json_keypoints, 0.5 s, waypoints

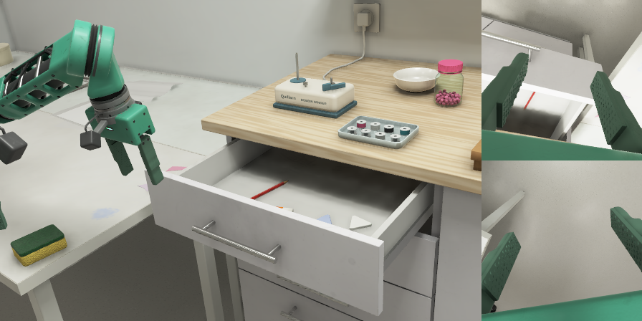R 403 17 1021, 0 2 -100, 74 -67 -2, 104. L 297 341 940, 0 19 -98, -100 -3 -1, 70. Camera 996 -163 1352, -60 67 -44, 77 63 -10
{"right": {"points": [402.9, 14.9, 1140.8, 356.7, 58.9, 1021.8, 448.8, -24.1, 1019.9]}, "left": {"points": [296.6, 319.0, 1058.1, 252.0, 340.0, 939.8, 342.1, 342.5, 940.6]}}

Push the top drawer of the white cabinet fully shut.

{"right": {"points": [402.7, 14.9, 1140.8, 356.6, 59.0, 1021.8, 448.7, -24.0, 1019.9]}, "left": {"points": [288.4, 299.2, 939.3, 277.2, 360.5, 836.2, 300.3, 360.7, 836.4]}}
